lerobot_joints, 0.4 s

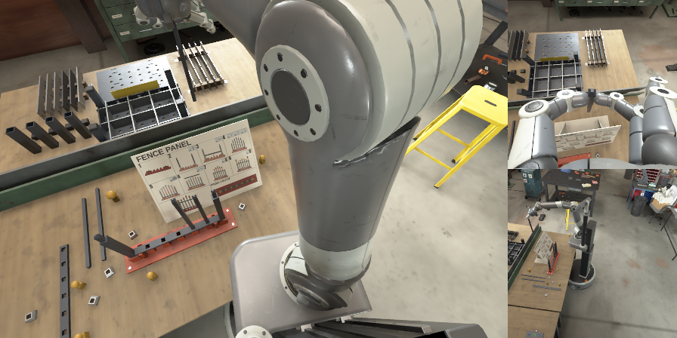R joints -49 8 -23 90 -32 50 108, 680 239 584, 69 4 -72, 8 -100 3, 5, tips 0 -17 157, 30 104 173, 0 12 160, -30 94 176. Torso joints 793. Base. Head -10 58. Camera 8 144 888, 52 -9 -85, -17 -98 0
{"j1.pos": -48.7, "j2.pos": 8.3, "j3.pos": -23.3, "j4.pos": 89.9, "j5.pos": -32.3, "j6.pos": 50.4, "j7.pos": 107.7, "grip.pos": 3, "thumb_x.pos": 0.0, "thumb_y.pos": -16.8, "thumb_z.pos": 156.6, "index_x.pos": 30.3, "index_y.pos": 104.3, "index_z.pos": 172.6, "middle_x.pos": 0.0, "middle_y.pos": 11.8, "middle_z.pos": 159.7, "ring_x.pos": -30.3, "ring_y.pos": 94.3, "ring_z.pos": 176.1, "t1.pos": 793.3, "forward.pos": 0.0, "left.pos": 0.0, "turn_left.pos": 0.0, "pan.pos": -10.1, "tilt.pos": 58.1}

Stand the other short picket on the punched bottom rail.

{"j1.pos": -48.6, "j2.pos": 2.9, "j3.pos": -18.1, "j4.pos": 97.8, "j5.pos": -21.0, "j6.pos": 40.9, "j7.pos": 93.7, "grip.pos": 0, "thumb_x.pos": 0.0, "thumb_y.pos": -3.8, "thumb_z.pos": 148.7, "index_x.pos": 30.3, "index_y.pos": 108.1, "index_z.pos": 170.0, "middle_x.pos": 0.0, "middle_y.pos": -10.6, "middle_z.pos": 144.4, "ring_x.pos": -30.3, "ring_y.pos": 94.0, "ring_z.pos": 176.2, "t1.pos": 793.4, "forward.pos": 0.1, "left.pos": 0.0, "turn_left.pos": 0.0, "pan.pos": -10.1, "tilt.pos": 58.1}
